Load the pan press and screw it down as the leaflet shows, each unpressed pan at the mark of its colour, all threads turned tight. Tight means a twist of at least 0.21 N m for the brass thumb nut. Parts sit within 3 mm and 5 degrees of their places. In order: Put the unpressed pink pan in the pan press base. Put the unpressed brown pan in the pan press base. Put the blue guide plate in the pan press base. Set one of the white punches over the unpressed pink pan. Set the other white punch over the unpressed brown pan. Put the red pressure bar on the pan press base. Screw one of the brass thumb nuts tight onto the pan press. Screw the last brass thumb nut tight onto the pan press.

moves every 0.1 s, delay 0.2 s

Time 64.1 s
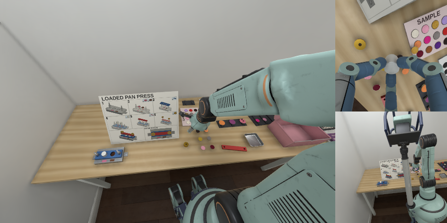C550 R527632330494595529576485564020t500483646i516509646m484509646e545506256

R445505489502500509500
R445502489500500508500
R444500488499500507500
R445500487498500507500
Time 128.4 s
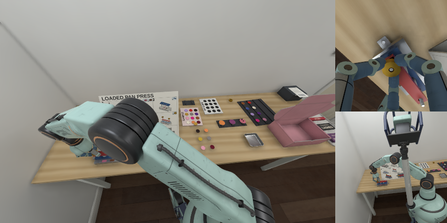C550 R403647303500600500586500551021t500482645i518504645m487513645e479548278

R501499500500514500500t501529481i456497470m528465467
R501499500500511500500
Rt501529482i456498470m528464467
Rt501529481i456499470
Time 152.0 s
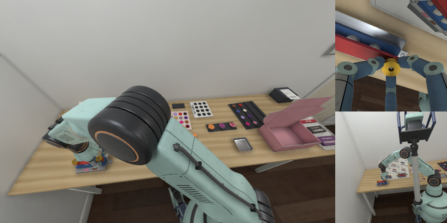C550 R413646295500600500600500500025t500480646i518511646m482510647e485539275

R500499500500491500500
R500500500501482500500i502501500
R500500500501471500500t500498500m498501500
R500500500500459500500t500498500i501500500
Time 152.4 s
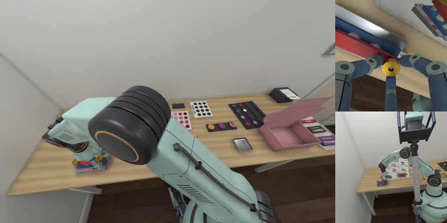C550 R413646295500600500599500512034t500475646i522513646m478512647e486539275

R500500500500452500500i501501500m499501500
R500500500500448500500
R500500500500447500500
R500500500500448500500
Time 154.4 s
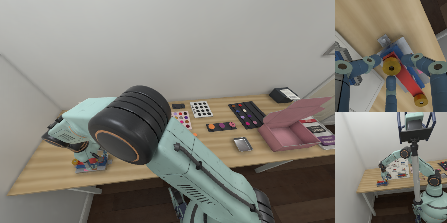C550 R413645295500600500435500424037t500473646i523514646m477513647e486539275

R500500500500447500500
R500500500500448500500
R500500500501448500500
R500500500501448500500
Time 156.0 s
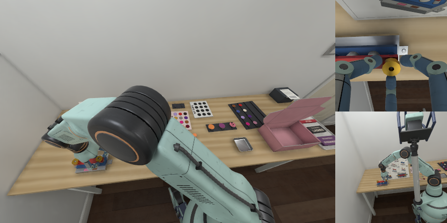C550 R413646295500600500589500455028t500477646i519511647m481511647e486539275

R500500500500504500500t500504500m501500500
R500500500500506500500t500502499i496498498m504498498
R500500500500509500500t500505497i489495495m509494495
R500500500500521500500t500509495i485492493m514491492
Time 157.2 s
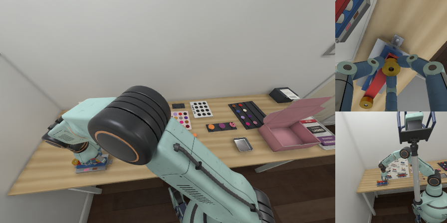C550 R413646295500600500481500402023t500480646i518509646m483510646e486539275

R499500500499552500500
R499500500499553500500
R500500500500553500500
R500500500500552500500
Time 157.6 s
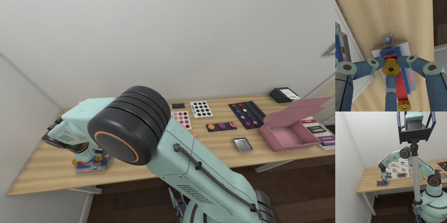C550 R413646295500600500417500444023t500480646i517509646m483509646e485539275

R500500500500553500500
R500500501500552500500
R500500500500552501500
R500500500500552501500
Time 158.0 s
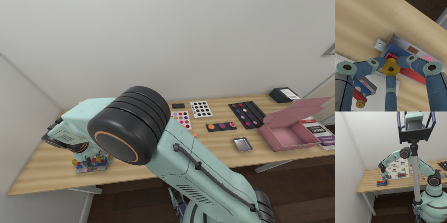C550 R413646295500600500402500519023t500480646i517509646m483509646e485539275

R500500500499553500500
R500500500499552500500
R500500500500551500500
R500500500500553500500
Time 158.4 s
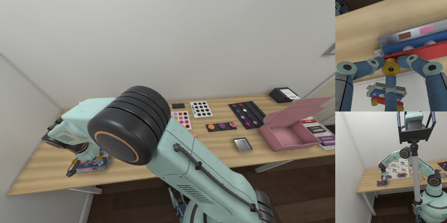C550 R413646295500600500443500582023t500480646i517509646m483509646e485539275

R500500500500553500500
R500500500500552500500
R500500500500551500500
R500500500500552501500
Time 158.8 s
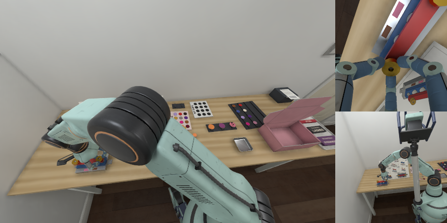C550 R413646295500600500517500599023t500480646i517509646m483510646e485539275

R500500500500553501500
R500500500499552500500
R500500500499552500500
R500500500500552500500
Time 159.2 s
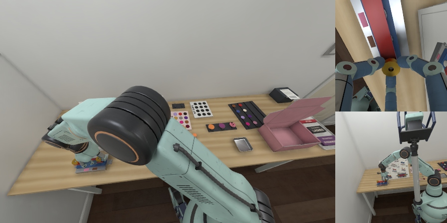C550 R413646295500600500581500558023t500480646i517509646m483510646e485539275

R500500500500548500500
R500500500500530500500
R500500500500511500500
hold
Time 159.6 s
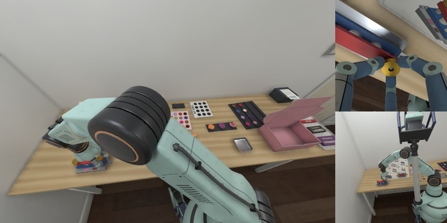C550 R413646295500600500600500500023t500480646i517509646m483509646e485539275

hold
R500500500500497500500t500507497i490497496m510492495
R500500499500495500500t500502499i497499499m503497498
R500500499500494500500t500499500i501500500m499501500
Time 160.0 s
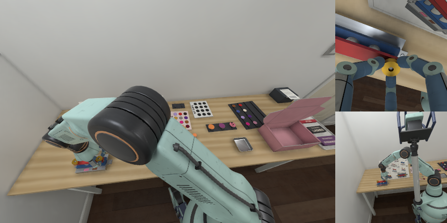C550 R413646295500600500600500497023t500480646i517509646m483509646e485539275

R500500500500491500500t500497500i503501500m498502500
R500500500500481500500t500495500i504502500m496503500
R500500500500470500500
R500500500500460500500t500498500i503502500m497502500
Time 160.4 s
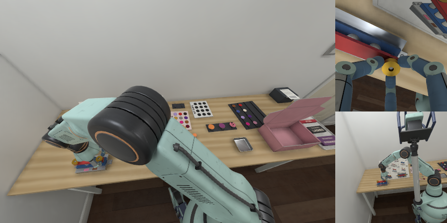C550 R413646295500600500600500509028t500478646i519510646m481510647e485539275

R500500500501452500500t500499500
R500500500501448500500i502501500m499501500
R500500500500447500500t500499500i501501500m499501500
R500500500500447500500t500499501
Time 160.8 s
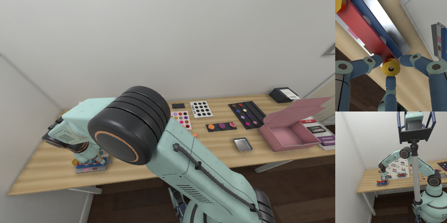C550 R413646295500600500568500573035t500474646i522512646m477513647e485539275

R500500500500447500500
R500500500500448500500
R500500500500447500500
R500500500500447500500
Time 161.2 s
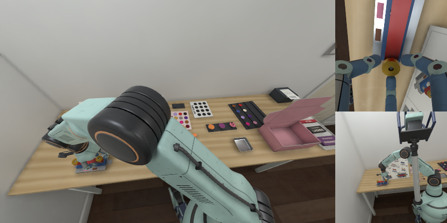C550 R413646295500600500506500600037t500473647i523513646m477513647e485539275

R500500500501448500500
R500500500501448500500
R500500500500447500500
R500500500500447499500
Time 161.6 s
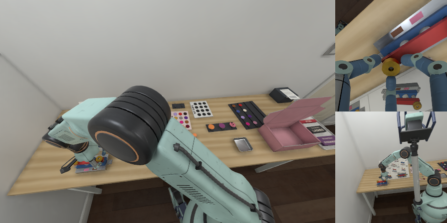C550 R413646295500600500433499574037t500473647i523513646m477513647e486539275

R500500500501448499500
R500500500500447500500
R500500500500448500500
R500500500500447500500
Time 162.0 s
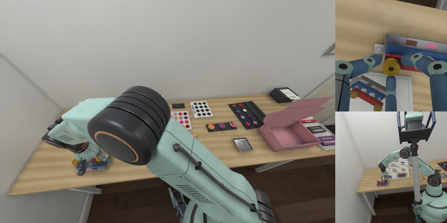C550 R413646295500600500400500504037t500473647i523513646m477513647e485539275

R500500500500446500500
R500500500501447500500
R500500500501448500500
R500500500500447500500
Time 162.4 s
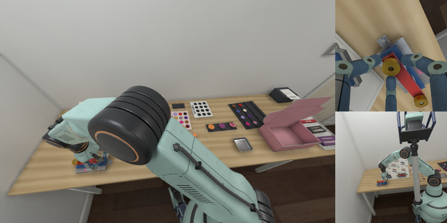C550 R413646295500600500427500432037t500473647i523513646m477513647e486539275

R500500500500448500500
R500500500501447500500
R500500500501446500500
R500500500500447500500
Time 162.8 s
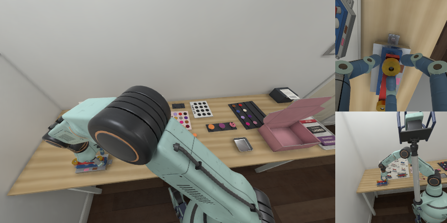C550 R413646295500600500497500400037t500473647i523513646m477513647e486539275

R500500500500448500500
R500500500501447500500
R500500500501452500500
R500500500500470500500
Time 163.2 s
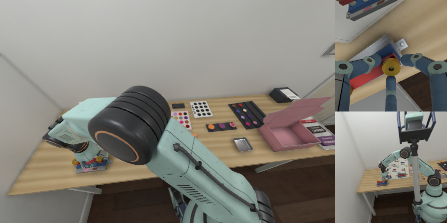C550 R413646295500600500576500435037t500473647i523513646m477513647e486539275

R500500500500489500500
hold
hold
hold
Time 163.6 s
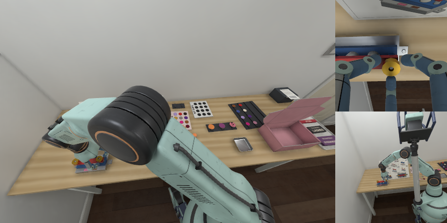C550 R413646295500600500591500458037t500473647i523513646m477513647e486539275

hold
hold
R500501499
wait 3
R500499501500501500500t500506500i496498500m504498500
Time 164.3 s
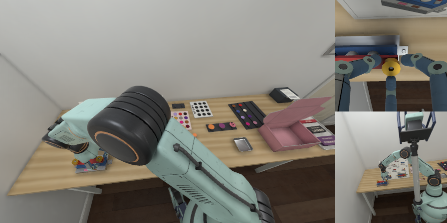C550 R413646295500600500591500458037t500473647i523513646m477513647e485539275

R500499501500502500500
R500499501500503500500t500506500m504498500
R500500500500503500500t500505500i496498500m504498500
R500500500500503500500t500501500i496498500m504497500
R500500500500504500500i496498500m501500500
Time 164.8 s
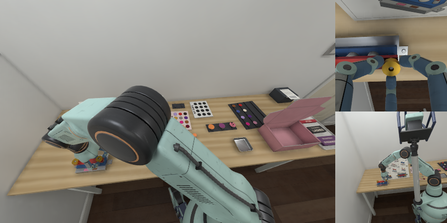C550 R413646295500600500589500455028t500479647i519511646m480512647e486539275

R500500500500506500500t500505498i497498499m504498498
R500500500500509500500t500510496i493496496m509495495
R500500500499521500500i491495495m510493495
R500500500499534500500
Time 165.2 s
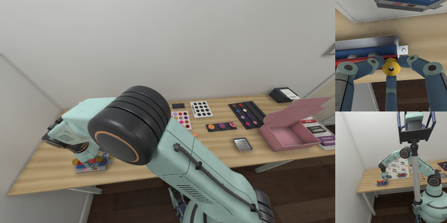C550 R413646295500600500586500448025t500480647i518510647m482511647e485539275

R501500500500544500500m508494496
R501500500500549500500
R500500500500552500500t500509496i491495496m509493496
R500500500499552500500t500510496i489495495m510493495
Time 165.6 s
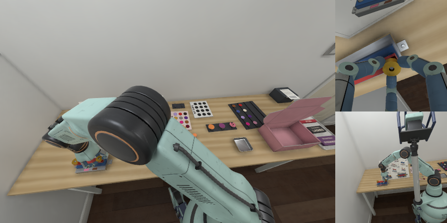C550 R413646295500600500548500412024t500481647i518510646m482511646e486539275

R500500500499552500500t500511495i488494494m511492494
R500500500500552500500t500512495i487493494m512492494
R500500499500552500500
R500499499499552500500t500511495
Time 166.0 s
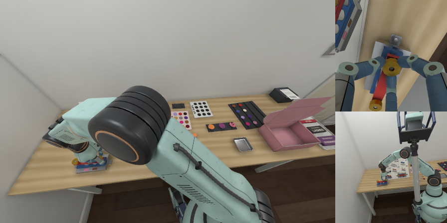C550 R413646295500600500463500407023t500481646i518510646m483510646e485539275

R500500500499553500500
R499500500500552500500
R499499500500552500500
R499500500500552500500
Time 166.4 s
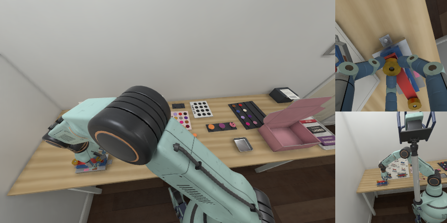C550 R413646295500600500412500452023t500481647i518510646m483510646e485539275

R499500500500551501500
R499499500500551501500
R499500500499552501500
R499500500499553500500
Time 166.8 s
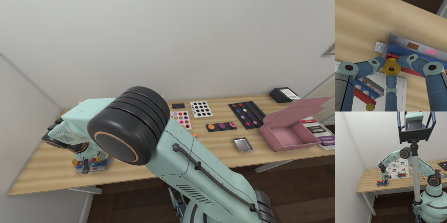C550 R413646295500600500404500527023t500481647i518509646m483510646e485539275

R499499500500552500500
R499500500500552500500
R499500501500552501500
R500500501500552501500
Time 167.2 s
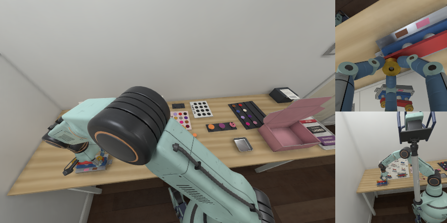C550 R413646295500600500459500591023t500481647i517509646m483510646e485539275

R500500501500552500500
R499500501500551500500
R500500501500551500500
R500500501500552500500
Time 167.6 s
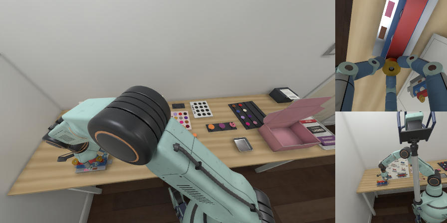C550 R413646295500600500526500597023t500481647i517509646m483510646e485539275

R500500501500552500500
R500500501500552500500
R500500501500552500500
R500500501500548500500
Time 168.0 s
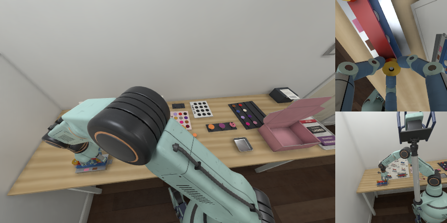C550 R413646295500600500591500542023t500481647i517509646m483510646e485539275

R500500501500531500500
R500500501500511500500i487493493m511492494
hold
hold
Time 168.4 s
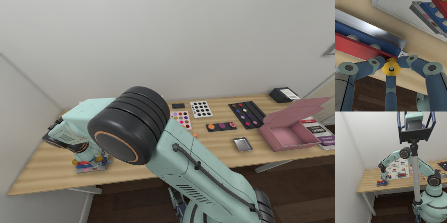C550 R413646295500600500600500497023t500481647i517510646m482510646e485539276

R501499500500497500500t500509496i491495495m509494495
R500499500500495500500t500503499i497498499m503498499
R500500500500493500500t500499500i501500500m499501500
R500500500500491500500t500497500i503501500m498502500
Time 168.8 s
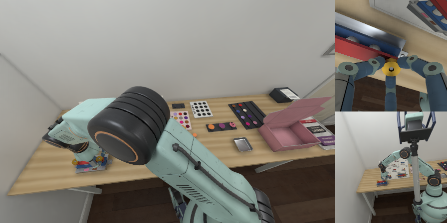C550 R413646295500600500600500500024t500481647i517510646m481509646e485539275

R500500500500482500500t500495500i505502500m497503500
R500500500500470500500t500493500i506503500m496504500
R500500500501459500500t500495500i504502500
R500500500501452500500m498501500
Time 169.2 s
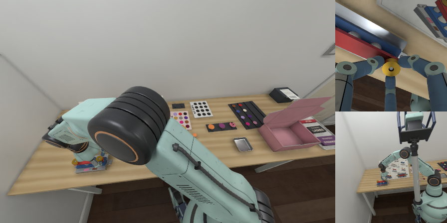C550 R413646295500600500596500528033t500476647i521512646m478512646e485539275

R500500500500449500500
R500500500500447500500
R500500500500448500500
R500500500500447500500
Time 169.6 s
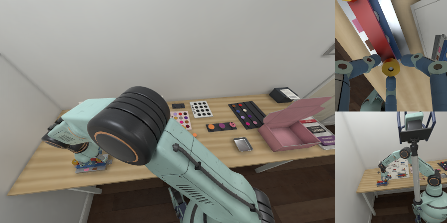C550 R413646295500600500560500580038t500473647i523513646m476513647e485539275

R500500500500447500500
R500500500500448500500
R500500500500447500500
R500500500501446500500
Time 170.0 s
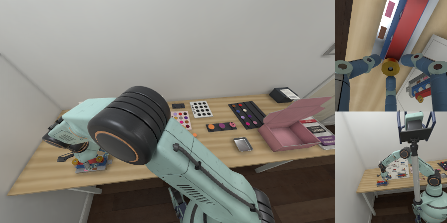C550 R413646295500600500476500597038t500473647i523513646m476513647e485539275

R500500500501447500500
R500500500500448500500
R500500500500448499500
R500500500501448499500
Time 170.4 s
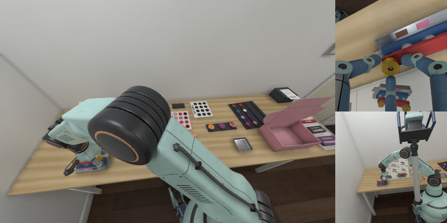C550 R413646295500600500419500558038t500473647i523513646m476513647e485539275

R500500500500448500500
R500500500500447500500
R500500500500447500500
R500500499500447500500
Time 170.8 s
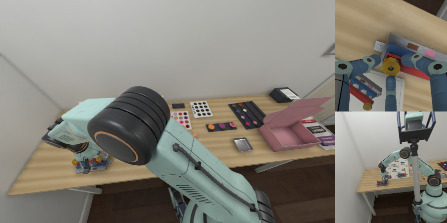C550 R413646295500600500403500474038t500473647i523513646m476513647e485539275

R500500500501447500500
R500500500501448500500
R500500500500447500500
R500500500500448500500
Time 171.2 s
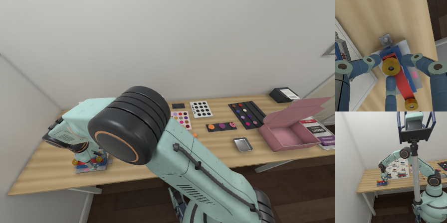C550 R413646295500600500451500413038t500473647i523513646m476513647e485539275

R500500500501447500500
R500500500501447500500
R500500500500447500500
R500500500500448500500
